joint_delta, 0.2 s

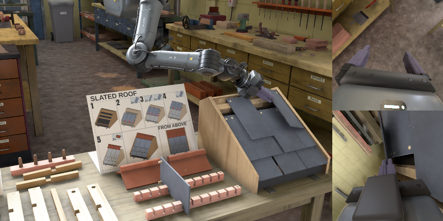R joints -29 22 60 97 -51 -13 143, 316 -678 237, 81 -22 -54, -41 45 -79, 4. L joints -3 74 -38 102 -15 -2 -146, 428 383 140, 55 -38 -74, -75 -61 -25, 94. Torso joints 543. Base. Camera -597 -1732 671, 39 85 -35, 91 -41 1

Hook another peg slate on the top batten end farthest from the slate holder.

R483536481492462474506515 L500501500500500501500500 B500500500
